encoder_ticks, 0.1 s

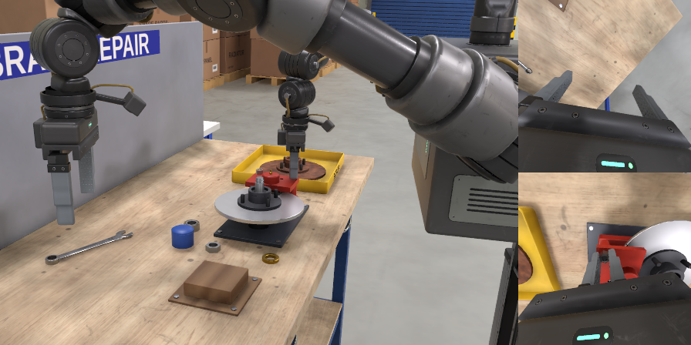R joints 113 57 -123 126 -72 2 145, 410 -381 113, 0 0 -100, -18 98 0, 16. L joints 123 23 -131 72 -74 37 149, 620 312 271, 0 0 -100, -27 96 0, 110. Torso joints 732. Base. Camera 234 946 544, 19 -93 -31, -98 -21 3
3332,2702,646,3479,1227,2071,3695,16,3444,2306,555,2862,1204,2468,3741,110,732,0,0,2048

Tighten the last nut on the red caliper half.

3333,2703,643,3481,1231,2068,3947,31,3443,2308,555,2865,1206,2465,3743,110,734,0,0,2048
